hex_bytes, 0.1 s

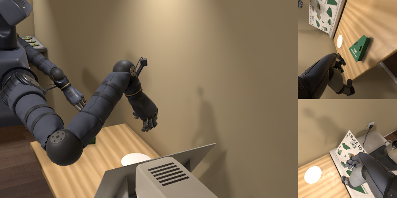R 12 549 1089, -16 86 48, 87 36 -35, 30, tips 15 24 124, 21 69 125, 4 70 125, -12 70 122, -27 72 109. L -316 794 1642, 34 86 39, -60 -12 79, 31, tips 16 -15 107, 16 -79 108, 6 -43 75, -10 -41 66, -21 -39 59. Camera 926, 2 39 92, 100 -6 0

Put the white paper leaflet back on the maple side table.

7A59257247D3896956AEE800800800800800800800800800800800800800800800800800800800800800ADE800800800800800800800800800800800800800800800
